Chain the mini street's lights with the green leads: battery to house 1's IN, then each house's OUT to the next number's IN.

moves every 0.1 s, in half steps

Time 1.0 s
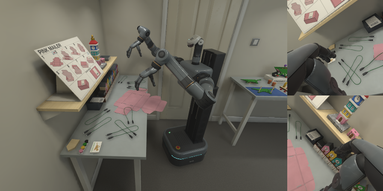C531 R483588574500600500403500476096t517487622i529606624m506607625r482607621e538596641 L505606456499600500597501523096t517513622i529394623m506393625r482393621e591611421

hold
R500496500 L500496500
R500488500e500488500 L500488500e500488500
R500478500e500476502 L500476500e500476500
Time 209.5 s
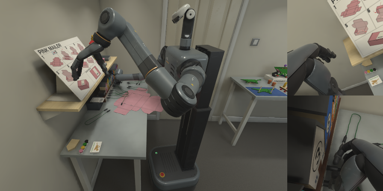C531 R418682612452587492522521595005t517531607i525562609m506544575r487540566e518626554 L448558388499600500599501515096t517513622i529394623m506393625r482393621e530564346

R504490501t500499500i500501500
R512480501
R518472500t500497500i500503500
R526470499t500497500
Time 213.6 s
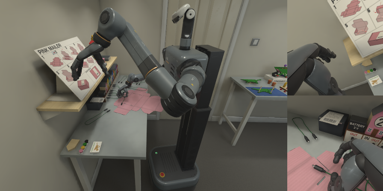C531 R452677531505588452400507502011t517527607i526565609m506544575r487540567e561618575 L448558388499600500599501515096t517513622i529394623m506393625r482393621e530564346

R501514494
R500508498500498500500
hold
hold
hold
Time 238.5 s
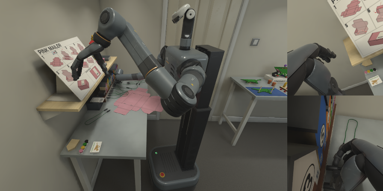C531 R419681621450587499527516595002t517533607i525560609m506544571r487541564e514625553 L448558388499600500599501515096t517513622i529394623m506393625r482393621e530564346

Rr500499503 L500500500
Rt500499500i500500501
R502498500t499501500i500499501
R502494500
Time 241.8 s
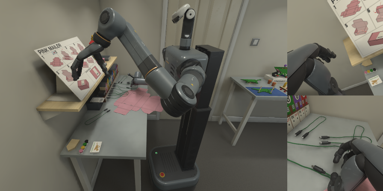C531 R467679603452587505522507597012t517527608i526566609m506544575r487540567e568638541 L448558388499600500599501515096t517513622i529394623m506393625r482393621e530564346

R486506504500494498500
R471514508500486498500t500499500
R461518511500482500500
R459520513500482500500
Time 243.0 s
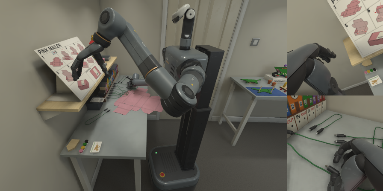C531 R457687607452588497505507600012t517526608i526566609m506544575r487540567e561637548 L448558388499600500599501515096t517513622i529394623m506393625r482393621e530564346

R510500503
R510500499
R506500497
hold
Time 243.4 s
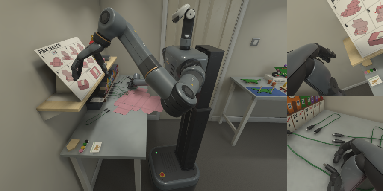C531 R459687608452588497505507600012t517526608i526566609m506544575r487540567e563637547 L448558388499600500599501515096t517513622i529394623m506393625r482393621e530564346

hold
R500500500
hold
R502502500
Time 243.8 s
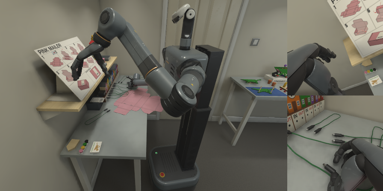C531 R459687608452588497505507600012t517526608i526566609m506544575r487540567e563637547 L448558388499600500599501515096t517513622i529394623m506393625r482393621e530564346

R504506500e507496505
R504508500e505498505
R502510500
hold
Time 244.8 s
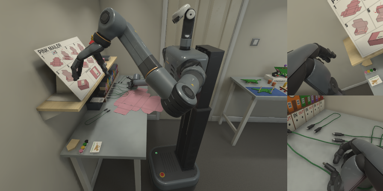C531 R459688607452588496505507600009t518528607i525563609m506544575r487540567e563637548 L448558388499600500599501515096t517513622i529394623m506393625r482393621e530565346

R500504502t499501501i499494500
Rt499498500i499494499
Ri499494499
Ri499495500
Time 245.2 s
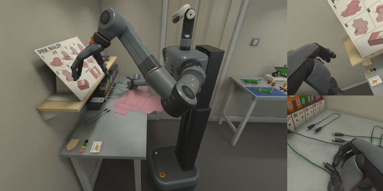C531 R459688607452588497505507600006t518528607i525556609m506544575r487540567e563637548 L448558388499600500599501515096t517513622i529394623m506393625r482393621e530565346

R500504502500498500500i500495500
Ri500495500
R502504500500500500500i500495499
Ri500499500
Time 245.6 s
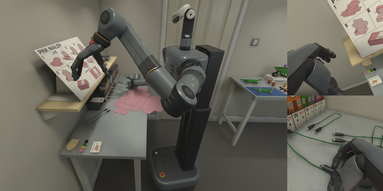C531 R459688607452588496504507600004t518528607i524551609m506544575r487540567e564636548 L448558388499600500599501515096t517513622i529394623m506393625r482393621e530564346

Rt500503500i500498498m500499499r500500499
Rt500504499i500497497m500500497r500500497
R500500502
R500498502t500503499i500495497m500500497r500500497
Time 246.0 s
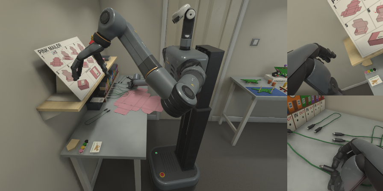C531 R459688607452588496505507600002t518530607i524552609m506544573r487540564e564636548 L448558388499600500599501515096t517513622i529394623m506393625r482393621e530564346

R500490502t500503499m500500497r500500497
R500482502t500503499m500500497r500500497
R500480502
R500482500i500494497m500500497r500501498
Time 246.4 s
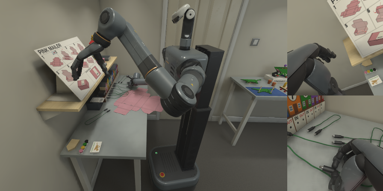C531 R459685607452588496505507600001t517530608i524551609m506544569r487540561e564636548 L448558389499600500599501515096t517513622i529394623m506393625r482393621e530564346

hold
hold
R500500500t501503498m500500498r500501498
hold
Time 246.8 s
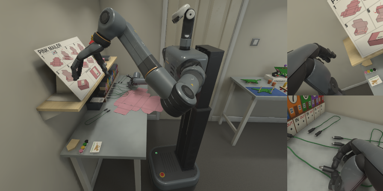C531 R459684607452588496505507600001t517530608i524551609m506544566r487542559e564636548 L448558389499600500599501515096t517513622i529394623m506393625r482393621e530564346

R500500502
R497502508
R494506515
R492512517
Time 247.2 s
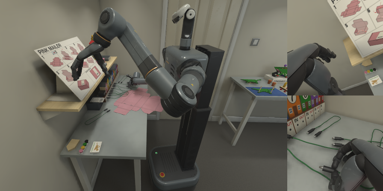C531 R458685609452588496505507600001t517530608i524551609m506544566r487542558e563636549 L448558388499600500599501515096t517513622i529394623m506393625r482393621e530564346

R492516517
R495516511
R499512504
hold
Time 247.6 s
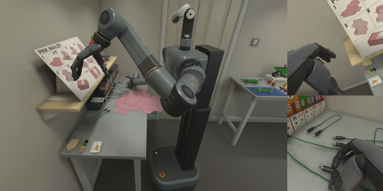C531 R457688611452588496505507600001t517530608i524551609m506544566r487542558e561636550 L448558388499600500599501515096t517513622i529394623m506393625r482393621e530564346

hold
R500500500
hold
Rt501503499i500496498
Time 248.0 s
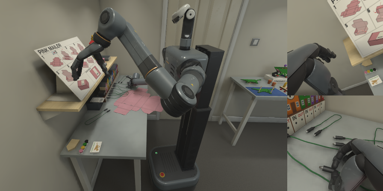C531 R457688611452588496505507600001t517530608i524551609m506544566r487542558e561636550 L448558388499600500599501515096t517513622i529394623m506393625r482393621e530564346

Rt500501499i500498499
Rt500499500i500501500
Rt500498500i500502500
Rt500497500i500503500
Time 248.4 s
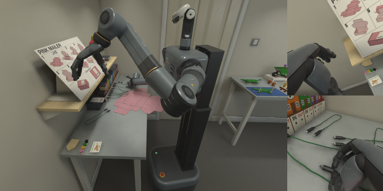C531 R457688611452588496505507600003t517529608i524553610m506544566r487542558e561636550 L448558388499600500599501515096t517513622i529394623m506393625r482393621e530564346

Rt500497500i500503500
Rt500496500i501508500m500500503r500499503
Rt500495500i501512500m500500505r500499505
Rt501498500m500500506r500499506
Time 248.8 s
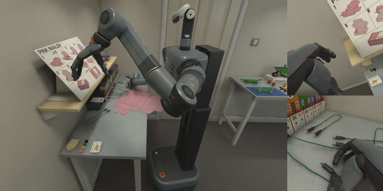C531 R457688611452588496505507600014t517523608i525563609m506544569r487541562e561636550 L448558388499600500599501515096t517513622i529394623m506393625r482393621e530564346

Rt501501500m500500505r500499505
Rt500504500m500500504r500500504
R500494500t500503500r500500502
R502486500r500500501
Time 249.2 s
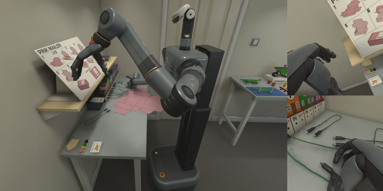C531 R457687611452588496505507600012t517526608i526566610m506544574r487540566e561636550 L448558388499600500599501515096t517513622i529394623m506393625r482393621e530564346

R506478499m500500501
R514470500
R524468499e529492506
R532470498e535490506
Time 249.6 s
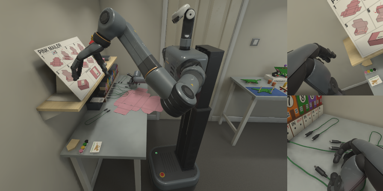C531 R461681611452588496505507600012t517527608i526566610m506544575r487540566e565635550 L448558388499600500599501515096t517513622i529394623m506393625r482393621e530564346

R528476501
R520482502
R510492499
hold
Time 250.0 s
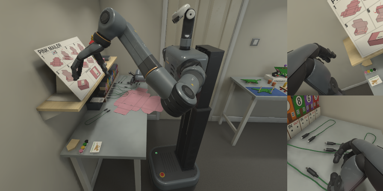C531 R465678611452588496505507600012t517527608i526566610m506544575r487540566e570634551 L448558388499600500599501515096t517513622i529394623m506393625r482393621e530564346

hold
hold
hold
hold
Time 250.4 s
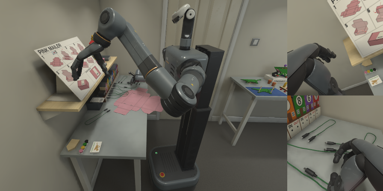C531 R465678611452588496505507600012t517527608i526566610m506544575r487540566e570634550 L448558388499600500599501515096t517513622i529394623m506393625r482393621e530564346

hold
hold
hold
hold
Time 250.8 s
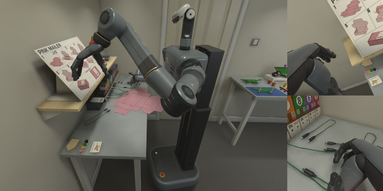C531 R465678611452588496505507600012t517527608i526566610m506544575r487540566e569634551 L448558388499600500599501515096t517513622i529394623m506393625r482393621e530564346

hold
hold
hold
hold
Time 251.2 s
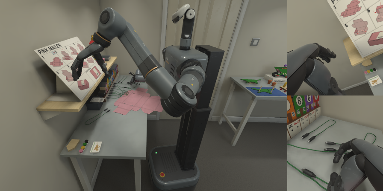C531 R465678611452588496505507600012t517527608i526566610m506544575r487540566e569634551 L448558388499600500599501515096t517513622i529394623m506393625r482393621e530564346

hold
hold
R495496495500504500500
R489494489500510500500
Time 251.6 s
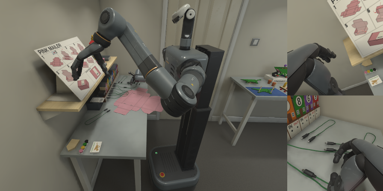C531 R464677610452588497507507600012t517527608i526566610m506544575r487540566e569634550 L448558389499600500599501515096t517513622i529394623m506393625r482393621e530564346

R480494482500514500500
R477494481500516500500
R478500483500516500500
R484508486500512500500
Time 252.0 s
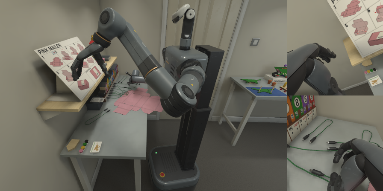C531 R460677607452588502518507598012t517527608i526566610m506544575r487540566e563637547 L448558388499600500599501515096t517513622i529394623m506393625r482393621e530564346

R491510491500506500500
R498510498
hold
R500502500
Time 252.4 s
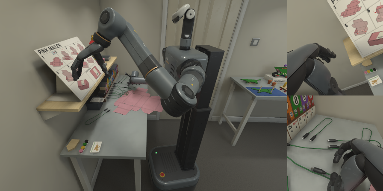C531 R459679606452588503519507598012t517527608i526566610m506544575r487540566e561638546 L448558388499600500599501515096t517513622i529394623m506393625r482393621e530564346

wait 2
R494502501
R486508502500496500500
R474514503500492500500
R467520506500488500500
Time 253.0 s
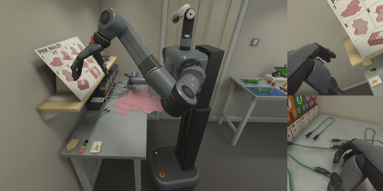C531 R456680607452588502517507598012t517527608i526566610m506544575r487540566e559638547 L448558388499600500599501515096t517513622i529394623m506393625r482393621e530564346

R463522507500486500500
R464522504500488500500e476494519
R474520503500492500500
R484520502500494500500
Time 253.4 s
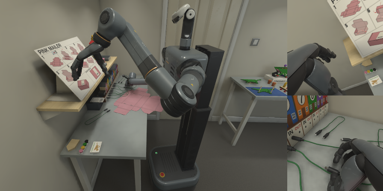C531 R449685608452588498508507599012t517527608i526566610m506544575r487540566e554637550 L448558388499600500599501515096t517513622i529394623m506393625r482393621e530564346

R492518501
R498516500
R500512500
R500510500
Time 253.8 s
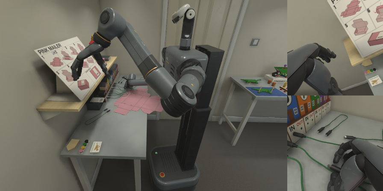C531 R447688608452588497507507600012t517527607i526566610m506544575r487540566e552637550 L448558388499600500599501515096t517513622i529394623m506393625r482393621e530564346

Ri500500499
hold
hold
R500504500t499500501
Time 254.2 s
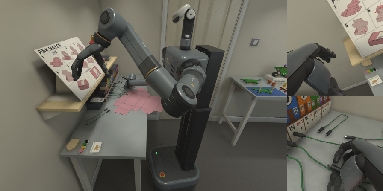C531 R447688608452588497507507600011t518527607i526566609m506544575r487540566e552637550 L448558388499600500599501515096t517513622i529394623m506393625r482393621e530564346

Rt499502501i500498500
Rt500504500i500495500
hold
Ri500495500
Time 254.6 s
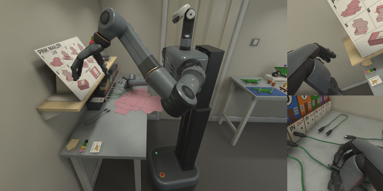C531 R447688607452588497507507600006t518530607i525561609m506544575r487540566e552637550 L448558388499600500599501515096t517513622i529394623m506393625r482393621e530564346

Rt499502501i499495500
hold
Rt499502501i499495500
Rt499503500i499495500
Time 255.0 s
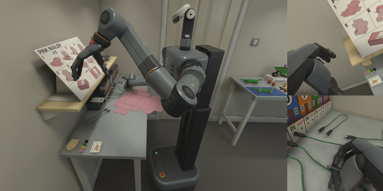C531 R447688607452588497507507600002t518532607i525556609m506544575r487540566e552637550 L448558388499600500599501515096t517513622i529394623m506393625r482393621e530564346

Rt499500500i500499499
Rt500503499i500496498m500500498r500500498
R502504502t500504499m500500497r500500497
R502502502m500500497
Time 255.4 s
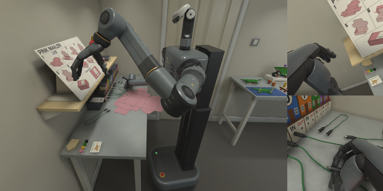C531 R447688607452588497507507600001t517532607i525555609m506544573r487540564e552637550 L448558388499600500599501515096t517513622i529394623m506393625r482393621e530564346

R502498502i500496498m500500497r500500497
R502490502m500500497r500500497
R502482502m500500497
R500480500t501503499i500497499m500500497r500501498
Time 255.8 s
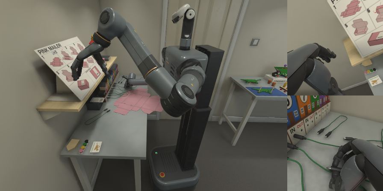C531 R448686608452588497507507600001t517532607i525555609m506544569r487540561e553637550 L448558389499600500599501515096t517513622i529394623m506393625r482393621e530564346

R500482498
R500490500r500501500
Rm500500501
hold
hold
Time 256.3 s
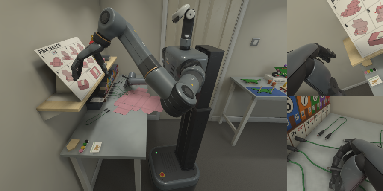C531 R448684608452588497507507600001t517532607i525555609m506544568r487542560e553637550 L448558388499600500599501515096t517513622i529394623m506393625r482393621e530564346

R500492500
R500484498
R506476499500504500500
R512474501500510500500
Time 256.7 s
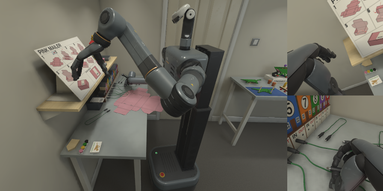C531 R448681607452588498508507599001t517532607i525555609m506544569r487542561e553637550 L448558388499600500599501515096t517513622i529394623m506393625r482393621e530564346

R522480499500518500500
R530490500500528500500
R536498500502534500500e503508479
R538502499502536500500t501504499i500496498
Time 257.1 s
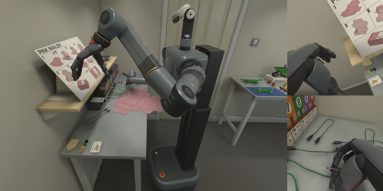C531 R454678608452588507526507596001t517532607i525555609m506544569r487542561e554638546 L448558388499600500599501515096t517513622i529394623m506393625r482393621e530564346

R540504499500536500500t501505499m500500499r500500499
R540504499500536500500m500500498
R540506499500536500500m500500497r500500498
R538506499500536498500t501503499
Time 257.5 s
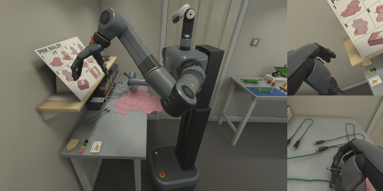C531 R463679608455587519551507586000t516533608i525555609m506544567r487542559e554640541 L448558388499600500599501515096t517513622i529394623m506393625r482393621e530564346

R538504499500536498500i500497498m500500499e495502495
R540504501502538500500m500500501r500500501e501498506
R541504503502538500500m500500502e496500500
R538504501500536500500r500500502e489502489
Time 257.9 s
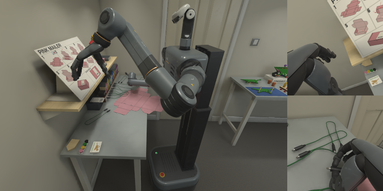C531 R472680609462587531573507568000t516533608i525555609m506544567r487542559e553640540 L448558388499600500599501515096t517513622i529394623m506393625r482393621e530564346

R536504500500536500500
R534504502500534498500
R523508507500528498500
R510510515500520500500
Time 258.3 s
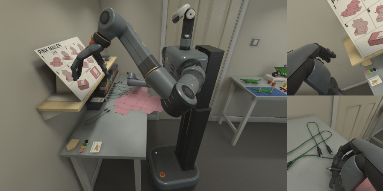C531 R479682610471588539587507549000t516533608i525555609m506544568r487542561e549641537 L448558388499600500599501515096t517513622i529394623m506393625r482393621e530564346

R493512525500512500500
R484514530
R478514531
R477516529
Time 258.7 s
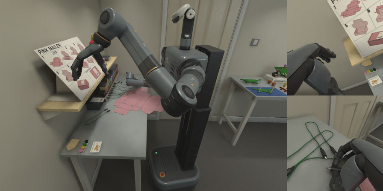C531 R476685616474588540590507544000t516533608i525555609m506544568r487542561e543640540 L448558388499600500599501515096t517513622i529394623m506393625r482393621e530564346

R483516522
R490514513
R495512507
R498508502
